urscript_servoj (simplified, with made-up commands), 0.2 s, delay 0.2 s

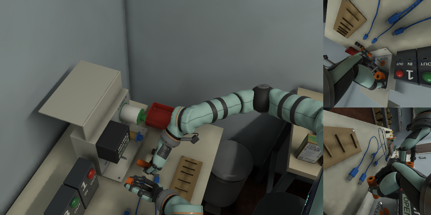R joints 59 37 -52 95 89 -61 -41, 525 -8 76, 47 12 -87, -25 97 -1, 15, tips 13 24 104, 17 53 104, 4 51 106. L joints 88 55 -101 131 25 -87 10, 511 111 165, 98 22 0, -17 73 67, 20, tips 13 -22 105, 18 -55 105, 4 -56 105. Torso joints 236. Base. Camera 245 416 968, 33 -56 -76, -84 -54 3
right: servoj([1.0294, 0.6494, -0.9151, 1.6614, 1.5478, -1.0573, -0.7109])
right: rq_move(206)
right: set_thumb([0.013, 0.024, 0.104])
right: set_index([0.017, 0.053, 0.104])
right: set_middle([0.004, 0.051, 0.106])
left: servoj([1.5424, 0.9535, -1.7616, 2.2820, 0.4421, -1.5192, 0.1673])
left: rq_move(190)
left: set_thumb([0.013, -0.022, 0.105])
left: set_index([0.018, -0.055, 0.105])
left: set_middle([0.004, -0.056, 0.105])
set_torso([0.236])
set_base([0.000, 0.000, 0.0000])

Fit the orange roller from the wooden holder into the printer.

right: servoj([1.0600, 0.6075, -0.9110, 1.5635, 1.5777, -1.0516, -0.7744])
right: rq_move(253)
right: set_thumb([0.012, 0.040, 0.099])
right: set_index([0.018, 0.046, 0.102])
right: set_middle([0.004, 0.042, 0.102])
left: servoj([1.5419, 0.9538, -1.7619, 2.2829, 0.4405, -1.5200, 0.1675])
left: rq_move(238)
left: set_thumb([0.013, -0.031, 0.103])
left: set_index([0.017, -0.050, 0.103])
left: set_middle([0.003, -0.051, 0.104])
set_base([0.000, 0.000, 0.0001])
